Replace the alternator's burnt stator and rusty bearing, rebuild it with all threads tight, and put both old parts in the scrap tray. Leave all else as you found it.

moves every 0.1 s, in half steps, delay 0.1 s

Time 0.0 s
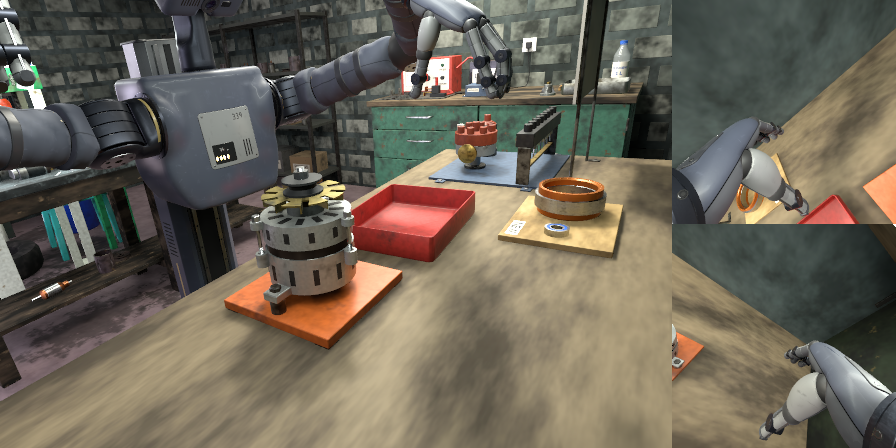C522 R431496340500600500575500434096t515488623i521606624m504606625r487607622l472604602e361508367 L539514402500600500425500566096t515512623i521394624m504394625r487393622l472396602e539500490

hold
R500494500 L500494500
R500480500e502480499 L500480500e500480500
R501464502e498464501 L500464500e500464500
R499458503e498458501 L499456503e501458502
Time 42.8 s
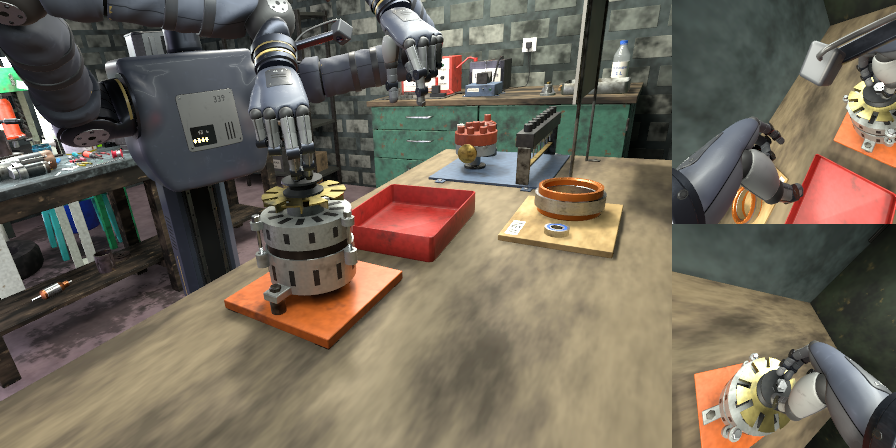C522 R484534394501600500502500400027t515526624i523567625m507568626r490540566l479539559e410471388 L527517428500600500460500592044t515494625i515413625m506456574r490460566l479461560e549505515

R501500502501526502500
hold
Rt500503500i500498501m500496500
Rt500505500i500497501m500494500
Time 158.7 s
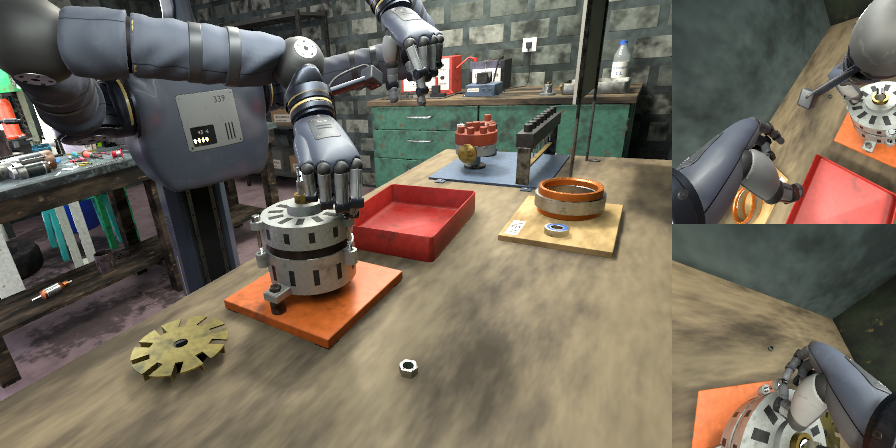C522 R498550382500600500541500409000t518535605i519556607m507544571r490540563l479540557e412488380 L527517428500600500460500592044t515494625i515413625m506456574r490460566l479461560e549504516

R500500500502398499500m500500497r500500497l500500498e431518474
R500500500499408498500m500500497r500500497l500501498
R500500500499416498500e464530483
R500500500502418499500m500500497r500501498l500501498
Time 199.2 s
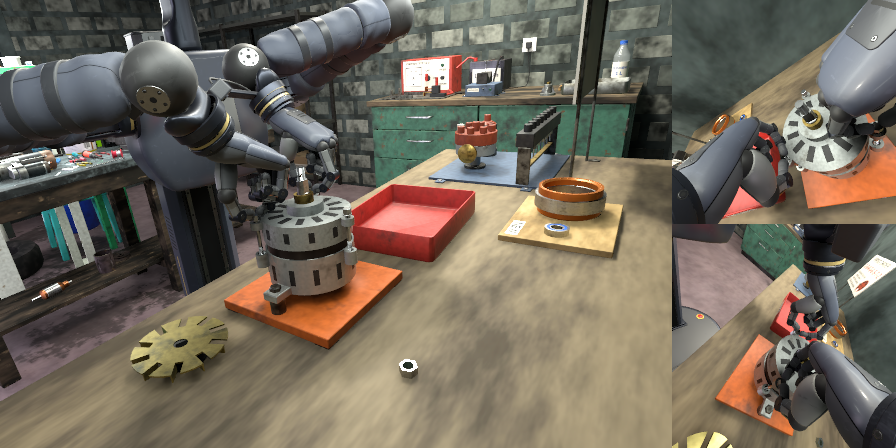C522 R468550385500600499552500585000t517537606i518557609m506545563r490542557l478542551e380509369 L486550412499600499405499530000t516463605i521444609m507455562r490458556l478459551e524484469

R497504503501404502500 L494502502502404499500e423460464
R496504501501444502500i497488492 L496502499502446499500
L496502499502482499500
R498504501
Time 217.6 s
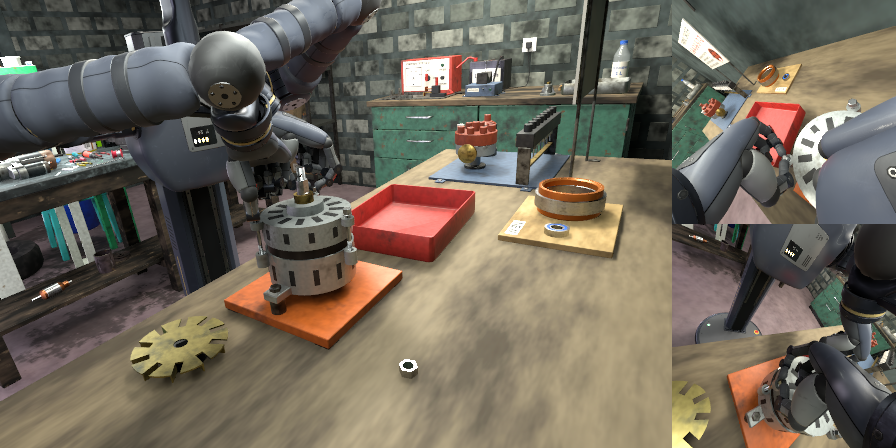C522 R468549386500600500491500600000t517537605i524556608m506545563r490543556l478541551e397508371 L486550413501600499405501468000t517464606i518443608m506455563r490458556l478458551e510476461

hold
R497502499500502500500t504508496i497489492 Lt502491496i502509495
R497502499500510500500t502503499i498495497 L496500499503508501500t501497498i501504498
R499504498500546500500t500499500i502500500 L497500499503546501500t500501500i500499500
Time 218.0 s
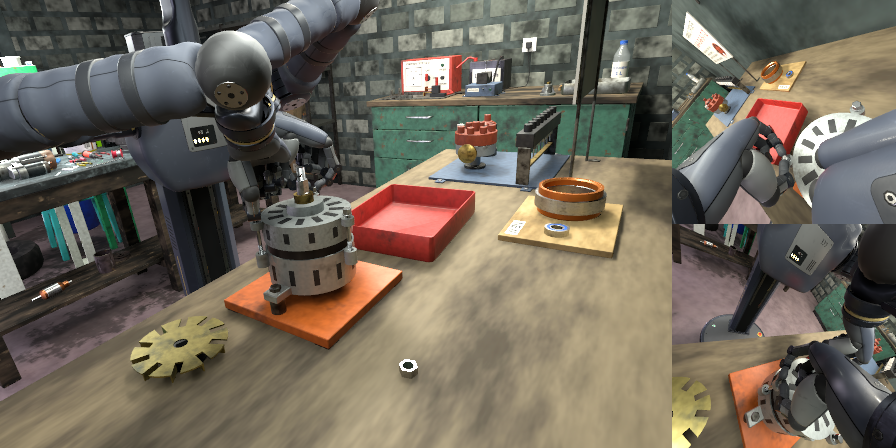C522 R468549386500600500489500599000t517537605i522556608m506545562r490543556l478541551e398508371 L486550413501600499406500465000t517464606i519443608m506455562r490458556l478458551e509476461

R499504496500586500500t499498500i504501500e419498487 L499502498503586501500t499503500i499498500e534484536
R496504495500606500500t499497500i502503500 L500502500501604502500t499504501i499497500
R497500497500610500500t500497500 L498500501501608502500t500504501i500497500e558490562
R500498500500610500500t500499500i500504500m500499503r500499502l500499501 L502498499500606500500t500501500
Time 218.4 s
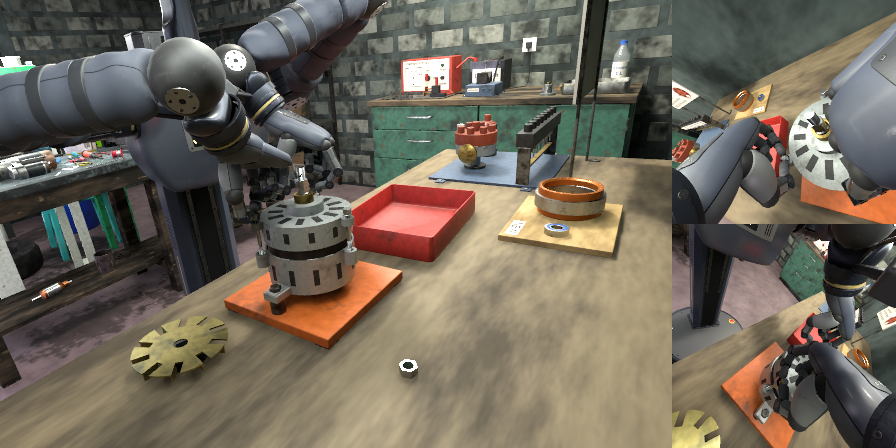C522 R467550385500600500541501591002t517534605i524558608m506545562r490543556l478541551e384508369 L486550412500600500402500519004t517466606i518441609m506455562r490458556l478458551e516473468

R500498500501606497500t500500501i498504501m500499505r500498503l501498502e421468510 L503500501500602500500
R500498500501594497500t500500501i497502500m500499505r500498503l501498502e439452514 L503500501500592500500i499499500m500501504r500502502l500501501
R498498501501582497500i497500500m500500506r500498503l500499505 L502500499498582501500m500501506r500502506l501502505
R498498501499578498500i497500500m500500505r500500506l500500504 L502500499498578501500i500499499m500500506l500501504e547526560
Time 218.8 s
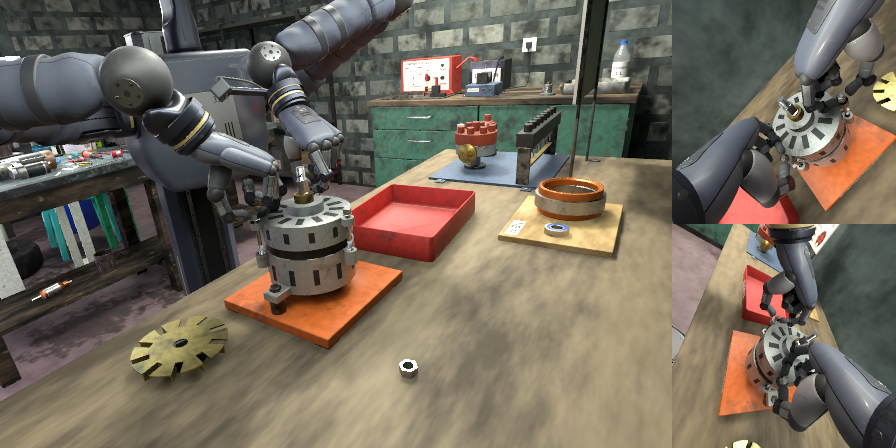C522 R467550385499600500593501537005t517533606i523562608m506544567r490541559l479539553e367501371 L486550412500600501442500581005t517467606i518439608m506455563r490458556l478459551e530475483

R498500501500578500500t500499501i497500500m500500505r500500505l500499503 L503500497500576500500m500500506l500500504e537518555
R498500501500578500500l501500502 L502502499501576502500m500501505r500500502l500501504e528514547
R498500501500576500500r500500502e522462507 L501500497501576502500t501501500m500501504r500500502l501501504
R500498500500574500500i499500500m500500501l500500502 L501500497500574500500r500500502
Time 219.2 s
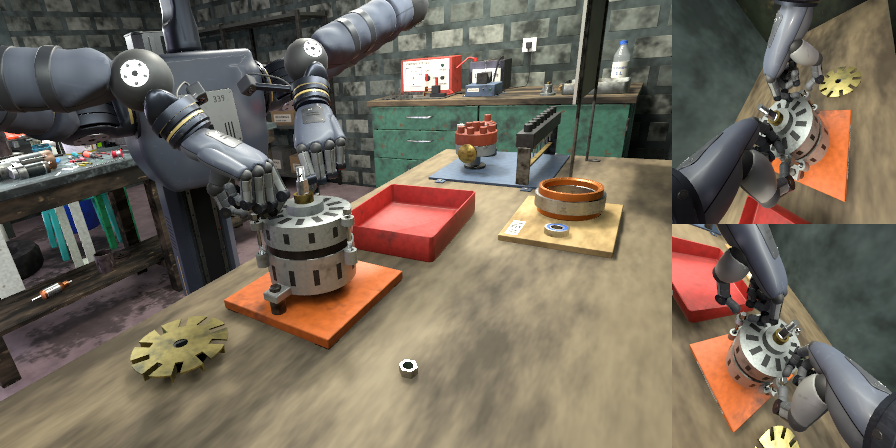C522 R466550385500600500598500479005t517533606i519562608m506544573r490540564l479538557e365493373 L486550412500600500497500600005t517467606i518438608m506456572r490460562l478460557e538480495

R500498500500572500500 L501500497498570501500r500500502
R500500500500572500500l500500501e554472504 L501500497498570501500m500500501r500500502l500500501e528578501
R501500502500576500500 L499500498500576500500e526608484
R501500502500580500500 L500502500500580500500e515616471
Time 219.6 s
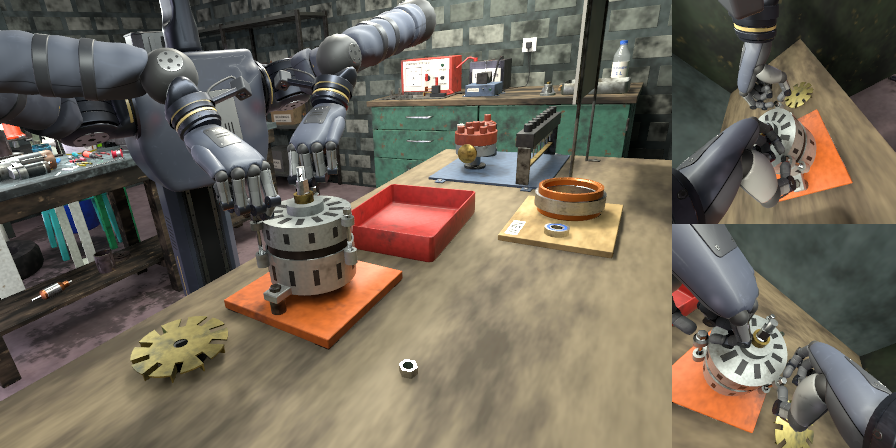C522 R466550385500600500573500431006t517532607i518562608m506544574r490540566l478539559e373486374 L486549411500600500549500587006t518468606i518438608m506457574r490460565l479461559e543490498

R501500502502588499500 L499502498500588500500e498606454
R499500503502598499500 L499502498499600498500
R499502503500582500500t500505500i500495500 L497500499498582501500t499496500i500505500
R499502503501540502500 L497500499500540500500
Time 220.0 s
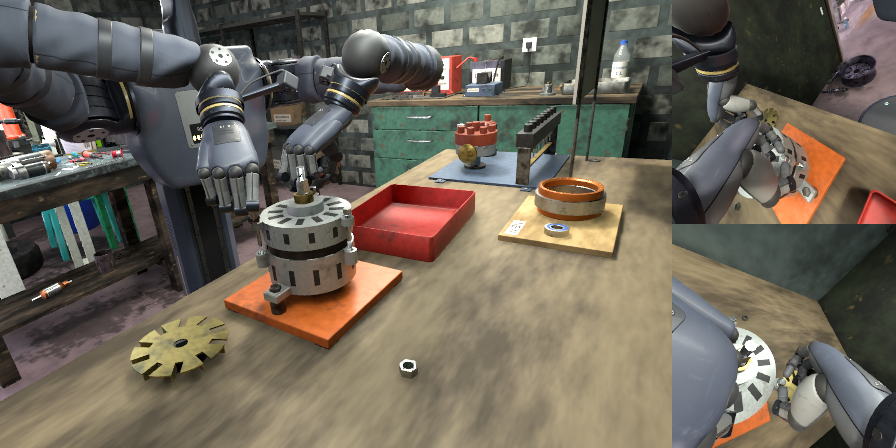C522 R466549385501600500515500401006t517532607i518562608m506544574r490540566l479539559e392480376 L486550411500600500592500538006t518468606i518438608m506457574r490460566l479461560e543511488

R500500500501486502500i500494500 L500500500499486498500t500496500i501505500
R499500498501434502500t501497499i501494499 L501500502499432498500i501505500
R497500499500408500500t501500498i501497498e408518486 L501498502500408500500t500503500i500501500e524460561
R498500501500408500500t501506496i502494496m500500497r500500498l500501498 L501498502500408500500t501499498i501505497m500500499r500500499l500500499
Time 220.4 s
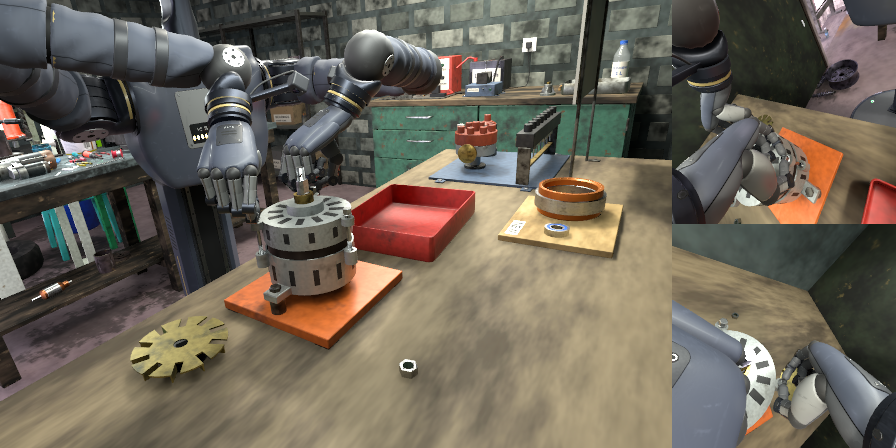C522 R466550385500600500520500402001t517534607i518557609m506544574r490540566l479539559e391481376 L486550411500600500590500544000t517464606i519442608m507457574r490460566l479461560e543512489

R501500502500412500500t501511494i502491493r500500497l501500497 L501500504500414500500t502493496i502508495m500500497r500500497l501500497e507446538
R503500503502416499500i502489493m500500497r500500497l501501497 L503498503498418501500t502489495i502510494
R501500504502418499500t501510496i502488493m500500497r500500497l501501498e436516500 L501498504498418501500m500500497r500500497l501499497e492448507
R501500504500418500500i501487493m500500497r500500497l501501498 L501500504500420500500t502489495i501512493m500500497r500500497e486448490
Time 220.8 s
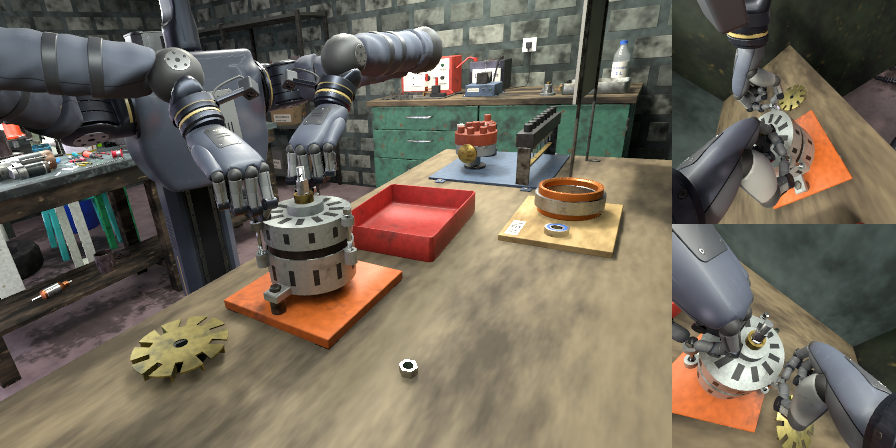C522 R466550385499600500576500435000t517536605i520557608m506544571r490540563l479539556e372487374 L486550411500600500545500590000t517465605i520443608m507457572r490460563l479461557e545500497

R502498506499420498500i498487492m500500497r500500497l500500498 L501500504500422500500m500500497l500500498
R500500506501424497500t504508496m500500497r500500497l500500498 L499500504500422500500m500500497r500500497l500500498
R501500504502424499500 L499500504500422500500m500500497l500500498
R501500504500422500500m500500497r500501498l500501498e505560485 L499500504500422500500m500500497r500499497l500499498e464472443
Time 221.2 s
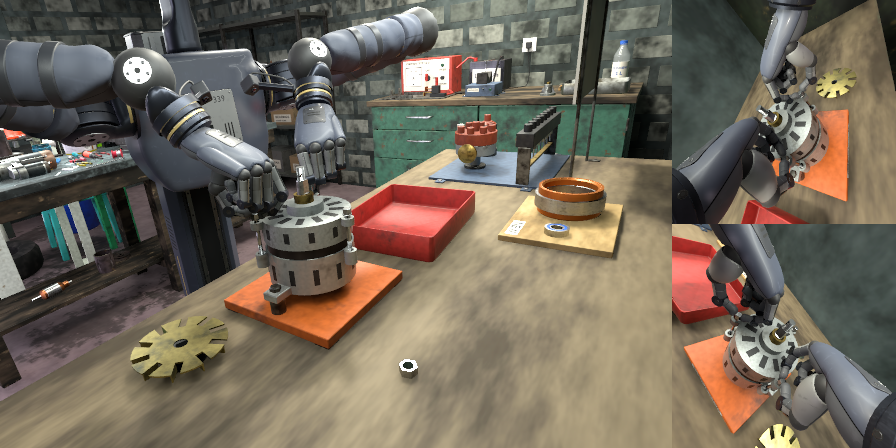C522 R467550385500600499599500488000t516538605i522557609m506544567r490540559l479540554e364491373 L486550412500600500487500599000t517464606i519443608m507457568r491460560l479460555e542492492

R499502504502420499500e519572482 L499500504500420500500
R499502504503412501500 L498500505501414502500m500500497r499499498l500499498
R499502504501402502500t504508496m500501498r499501498l500501499 L498502505501404502500e444482427
R498502505500396500500 L497502503502398499500
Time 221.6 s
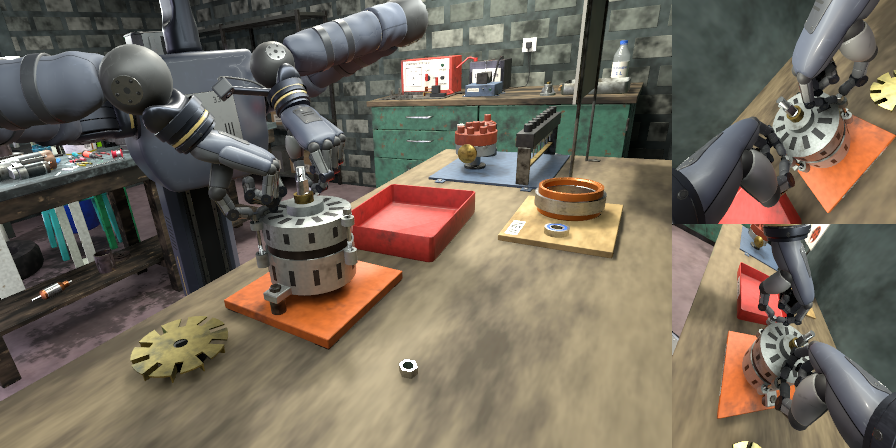C522 R468550385499600499588501548000t517538605i521557609m506544564r491541558l479541552e369503370 L486550412500600500432500573000t518464606i519443608m507456565r490459557l479459552e533487479

R498502505502392499500 L495502504502394499500m500498499r500498499l500499499e429476432
R495502504503390501500i500486490r500502499 L494502502500392500500e417450447
R495502504501390502500 L494502500502390499500e414448457
R495502504501416502500t502504499i500493496r500501500 L494500500500416500500t501495498i501506497m500501500e436466470
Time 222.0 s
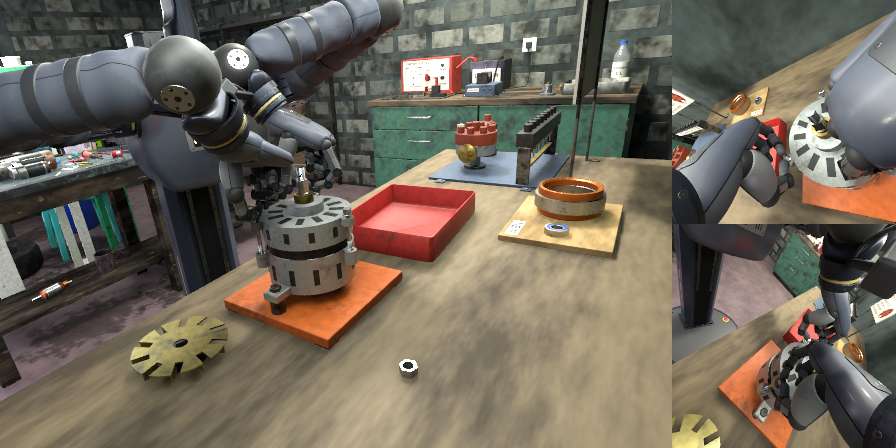C522 R468549385500600500527500596000t517537605i521557609m506545563r490542556l478542551e388508370 L486550413500600500400500503000t517464606i519444608m507455563r490457556l478458551e517480465

R496502501503460501500t500501500i501499500r500499500 L496500499500462500500t499500500i500501500r500501500
R496502499500514500500t500499500i502501500 L497500499501516502500t500502500i500499500
R495502498500566500500t500497500i501503500 L498502501501566502500t500503500i500497500e525486529
R495502498500598500500t500496501i501504500e409496488 L500500500498598501500t500503500i500497500
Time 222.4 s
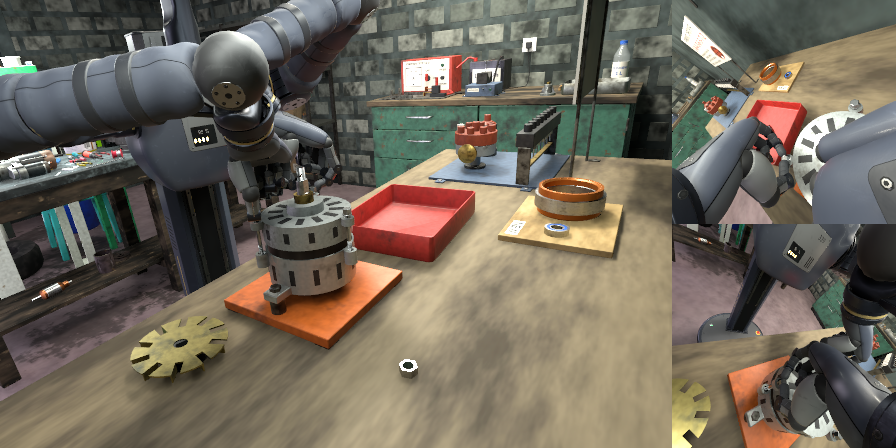C522 R468550386500600500496500600000t517536605i520558609m506545563r490542556l478542551e396508371 L486550413500600500404500472000t517465605i519443608m507456563r490458556l478458551e510475462

R497500499500608500500t500497500 L500500500498608501500
R499500498502610499500t500501500i501503501e404484500 L502498499500608500500t500499500
R499500498501608497500t500501500 L504500499500606500500t500499500i500500499e566506570
R498498501501600497500i500502500m500500502r500499502l500499501e430458512 L502500499500598500500
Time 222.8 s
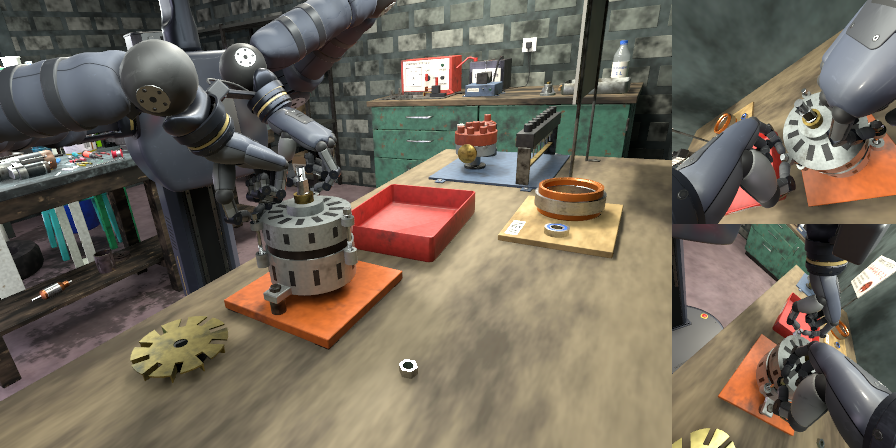C522 R467550385499600499567501574005t517533605i521562609m506545563r490542556l478542551e376506369 L486550412500600500412500547004t517467605i518440608m507456563r490458556l478458551e521473473

R499498503501588497500i499501499m500499503 L501500502498586501500i499498500m500501505r500501504l500501501
R498498501502580499500t500499500i498500499m500499506l500500503 L502500499498580501500t500501500m500501506l501503503
R498498501502578499500t500499501i497499499m500499507r500499505l500499503 L504500499500578500500i500499500m500500506e544526556
R498500501500578500500m500500506r500499504l501497504 L503500497500576500500t500501501m500500504r500500502l501502503e529512551
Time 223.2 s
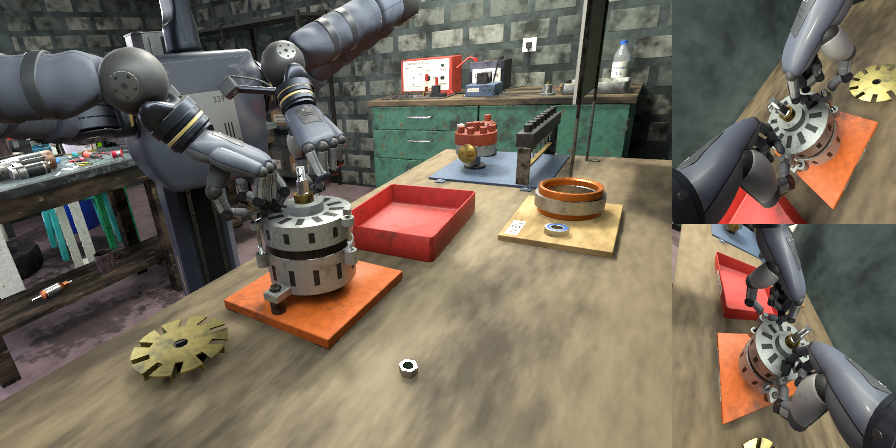C522 R467550385500600500599500515005t517534605i521563609m506544566r490541558l478541553e364498372 L486550412500600500462500592004t517467605i518438608m507457567r490459559l478459552e534478488

R498500501500578500500t500499501m500500505l501498504e516456509 L501500497500576500500m500500504r500500502l500500504
R498500501500576500500r500500502l501499503 L499498498498574501500m500500504l500500504
R500498500500572500500r500500502 L502500499499572503500r500500502
R502500499500570500500r500500502l500500502e550472503 L501500497500570500500r500500502l500500502e525560506
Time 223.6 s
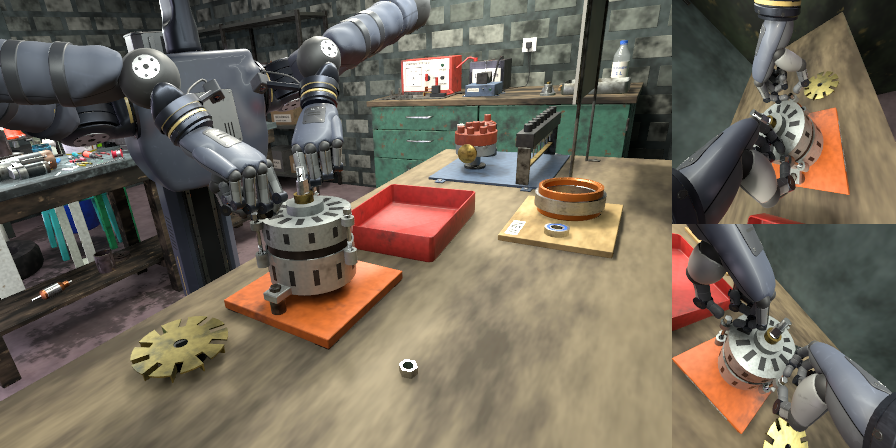C522 R466550385500600500591500459005t517533607i518562608m506543573r490540562l479539557e367490374 L486550412500600500518500598005t517467606i518438608m507457572r490459561l479461557e540482497

R500500500500574500500r500500502 L499500496500574500500r500500502l500500502e526592490
R501500502500578500500r500500502 L499502498500578500500m500500501r500500502e520610478
R501500504500582500500r500500502 L502502499500582500500r500500502e506612464
R501500502500592500500 L500502500500594500500e489590446
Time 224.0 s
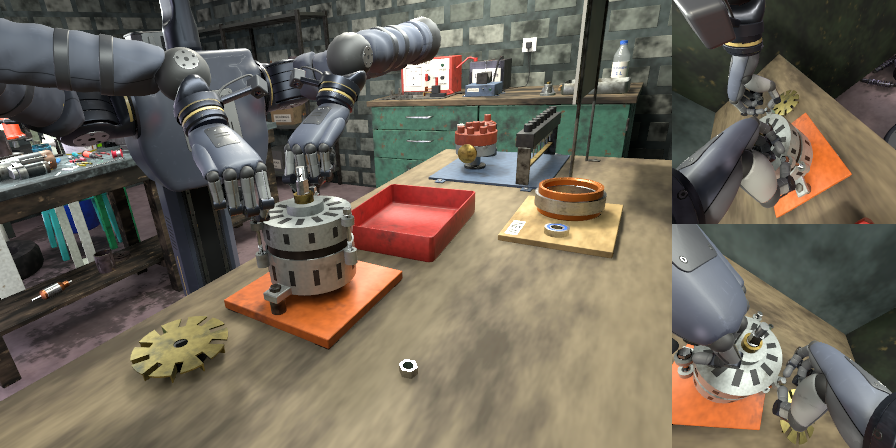C522 R466550385500600500556500417006t517532607i518562608m506543574r490540565l478539559e379484375 L486550411500600500567500574005t517468606i518438608m507457574r490459564l478461559e545500496

R499500503501596502500t500504500i500495500 L497502499500596500500t500496500i500504500r500501502
R499500503501562502500t500505500 L497500499498562501500t500495500i500505500
R499502503500514500500i500495500 L497498499499514498500i500505500
R498500501500458500500t501497500i501495500 L498498501499458498500t500503500
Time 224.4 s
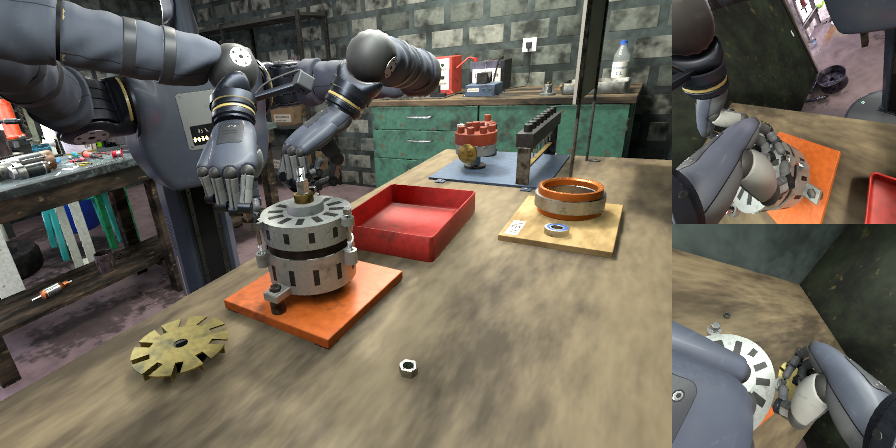C522 R466550386500600500499500400001t517535607i518559608m506543574r490540566l478539559e396480378 L486550411499600500597501523001t517465606i518441608m507457574r490460566l478461559e541513485

R499500498503416501500t501499499i501498499e420512484 L501500502499416498500t501499498i501504498m500500499r500500499l501500499e523472558
R499500498501406502500t501504497i501494496m500500498r500500498l501501499 L501500502500406500500t501493495i501507495m500500497r500500497l501500497e522452560
R500500500500412500500t501510495i502491494m500500497r500500497l501500497 L501498502500412500500t501489494i502510493
R501500502501416497500t501510495i502489493m500500497r500500497l501500497 L503498503498416501500t501491495i502509494m500500497r500500497l501500497e501446527
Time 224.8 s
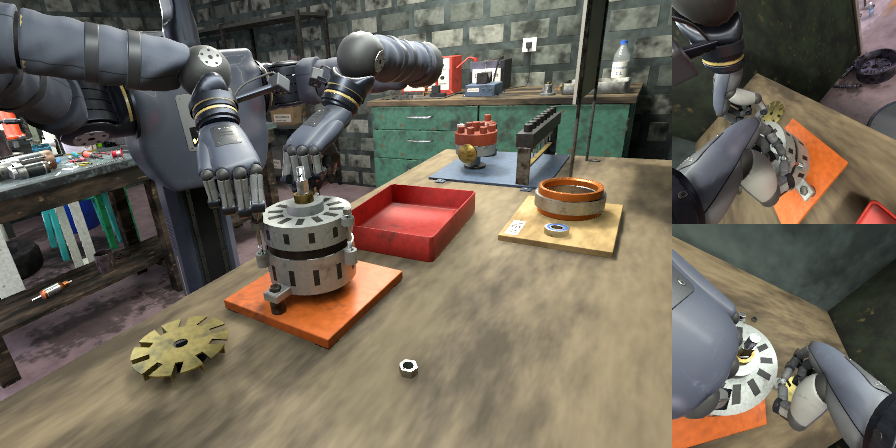C522 R466550385499600500545500411001t518535606i519557608m507543573r490540566l479539559e383483375 L486550411500600501575499566000t517465605i519443608m507457573r490460565l479461558e545507494

R501500504501416497500t501510495i502488493m500500497r500500497l501500497e429522498 L501498504498418501500t501490495i502511494m500500497r500500497
R501500502500418500500m500500497r500500497 L499498504500420500500m500500497r500500497l500500498e488448496
R501500502500422500500i502487493m500500497r500500497l500500498 L499498504500422500500m500500497r500500497l500500498
R501500502502424499500m500500497r500500497l500500498 L499498504500422500500m500500497r500500497l500500498
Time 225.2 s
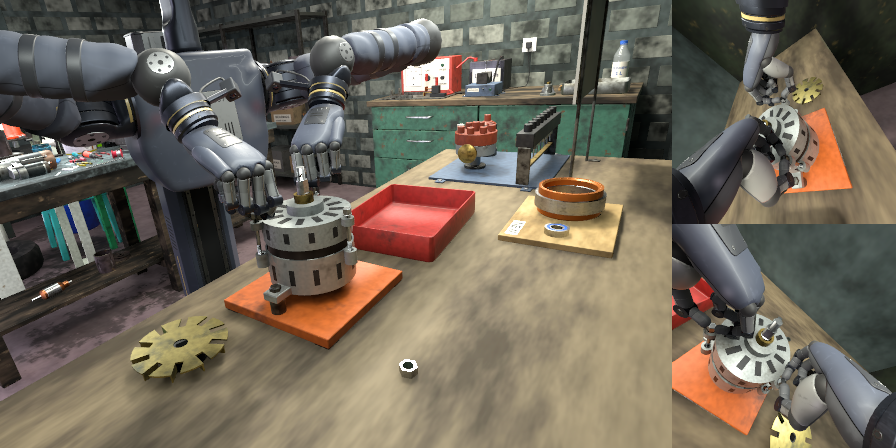C522 R467550385499600500589500455000t517536605i518557608m507544569r490540562l479539555e368488374 L486550411500600500523500597000t518464605i518443608m507457569r491460561l479461555e544496497

R499500503502424499500 L499500504500424500500e474468458
R499500504500424500500m500500497r500501497l500501498e496546489 L499500504500422500500m500500497r499499498l500499498
R499500504500422500500e511566483 L498500505502420499500
R499502503502416499500 L497500503502418499500
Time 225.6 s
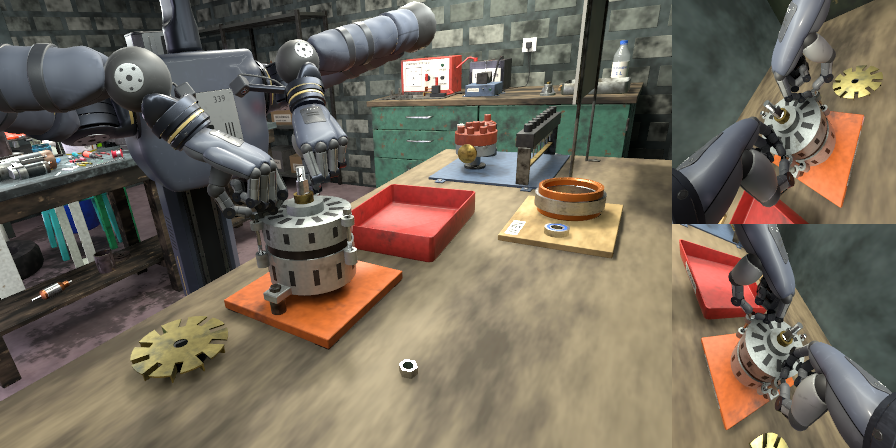C522 R467550385500600499599500510000t516537605i522557609m507544566r491540558l479539553e365495372 L487550412500600499466500594000t518464605i518443608m507457566r490460558l479461553e539489488

R499502503503408501500t503508496i499487491m500501498r499501499l500501499 L497500503502408499500m500499498r500499499l500499499
R498502505501400502500 L497500503502400499500e438486422
R497502503503394501500 L494500502502396499500e436488428
R497502503503392501500t504509496r500502499l500501499 L494500502500392500500m500499500r500499499l500499499e421460439
